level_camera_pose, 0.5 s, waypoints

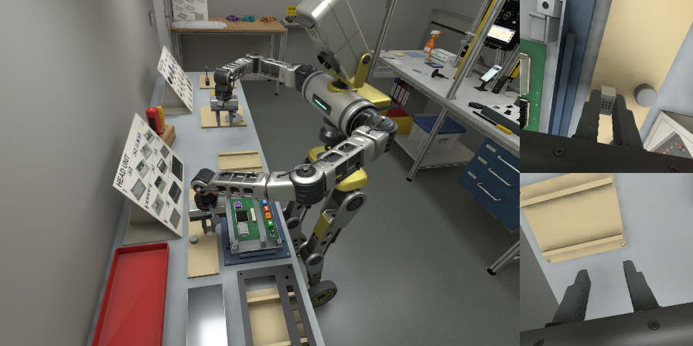R -121 613 1055, 0 100 0, -98 0 -18, 40. L -130 736 579, 0 100 0, -97 0 -23, 15. Base. Camera 1645, 3 64 77, 100 -5 0
R470653514500600500402500482040 L467684395500600500403500477015 B500500500

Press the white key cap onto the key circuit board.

L495671421500600500402500480000
